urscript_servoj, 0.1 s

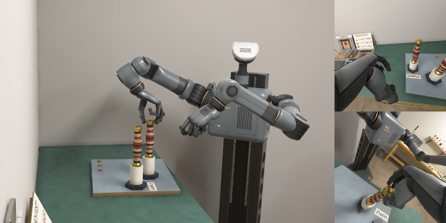R joints 113 76 -99 83 153 -99 -95, 519 -258 266, 1 1 -100, -59 81 0, 36, tips 17 21 124, 26 73 125, 6 73 125, -13 40 66. L joints 74 37 -39 87 79 -80 41, 634 -23 258, -28 -33 -90, -89 44 11, 25, tips 18 -18 108, 26 -74 109, 6 -44 75, -13 -40 66. Torso joints 616. Camera 2174 549 648, -90 -40 -18, -41 91 4
servoj([1.9740, 1.3249, -1.7314, 1.4428, 2.6753, -1.7288, -1.6600]) # right
rq_move(160) # right
set_thumb([0.017, 0.021, 0.124]) # right
set_index([0.026, 0.073, 0.125]) # right
set_middle([0.006, 0.073, 0.125]) # right
set_ring([-0.013, 0.040, 0.066]) # right
servoj([1.2879, 0.6429, -0.6818, 1.5213, 1.3843, -1.4018, 0.7225]) # left
rq_move(190) # left
set_thumb([0.018, -0.018, 0.108]) # left
set_index([0.026, -0.074, 0.109]) # left
set_middle([0.006, -0.044, 0.075]) # left
set_ring([-0.013, -0.040, 0.066]) # left
set_torso([0.616])

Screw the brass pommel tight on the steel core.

servoj([1.9524, 1.2816, -1.7064, 1.4034, 2.6596, -1.8111, -1.7526]) # right
rq_move(159) # right
set_thumb([0.016, 0.020, 0.124]) # right
set_ring([-0.013, 0.041, 0.066]) # right
servoj([1.2885, 0.6423, -0.6823, 1.5236, 1.3839, -1.4026, 0.7255]) # left
set_thumb([0.017, -0.018, 0.108]) # left
set_index([0.027, -0.074, 0.109]) # left
